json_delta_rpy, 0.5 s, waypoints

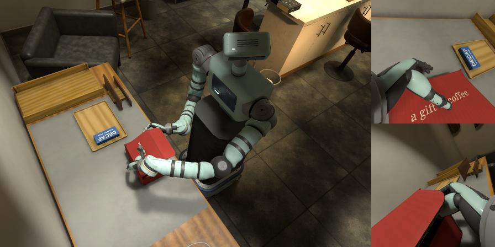R 511 -94 93, 97 17 -16, 19 -98 8, 0, tips 11 31 104, 19 43 105, 3 44 106. L 611 5 106, -44 -70 -56, -83 8 55, 81, tips 13 10 103, 18 -89 104, 4 -89 105. Base. Camera 821 569 1210, -39 -45 -81, -83 56 9

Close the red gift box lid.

{"right": {"position": {"x": -0.8, "y": -1.4, "z": 0.0}, "rotation": {"roll": -0.2, "pitch": 0.0, "yaw": 0.1}, "grip": 0.01, "thumb": {"thumb_x": 1.0, "thumb_y": 1.8, "thumb_z": 0.1}, "index": {"index_x": 1.0, "index_y": -1.3, "index_z": 0.0}, "middle": {"middle_x": 0.1, "middle_y": -1.1, "middle_z": -0.5}}, "left": {"position": {"x": -8.5, "y": 8.3, "z": -1.7}, "rotation": {"roll": 0.0, "pitch": 0.1, "yaw": 2.5}, "thumb": {"thumb_x": -0.1, "thumb_y": -0.3, "thumb_z": 0.5}, "index": {"index_x": 0.0, "index_y": -0.3, "index_z": 0.6}, "middle": {"middle_x": 0.2, "middle_y": -0.1, "middle_z": 0.0}}, "base": {"forward": 0.0, "left": 0.4, "turn_left": 0.0}}
